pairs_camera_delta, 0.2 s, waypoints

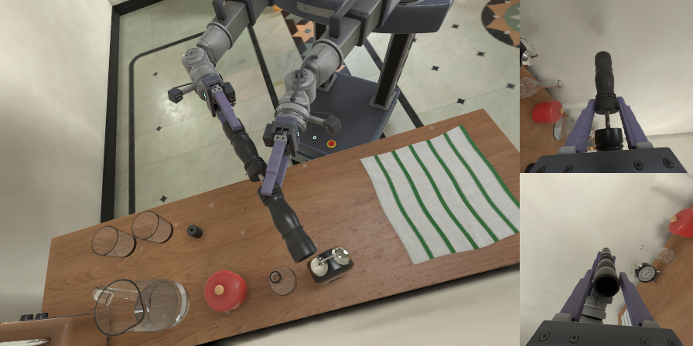R -48 -79 529, 43 78 -46, 0 51 86, 48. L 18 36 461, -28 89 -36, -21 -42 -88, 40. Camera 723, -20 -42 -89

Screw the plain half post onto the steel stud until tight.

R: position x=+0 y=+0 z=+0 rotation rx=-5.6 ry=-9.9 rz=+5.9 grip=+7 | L: position x=+0 y=+0 z=+0 grip=-10
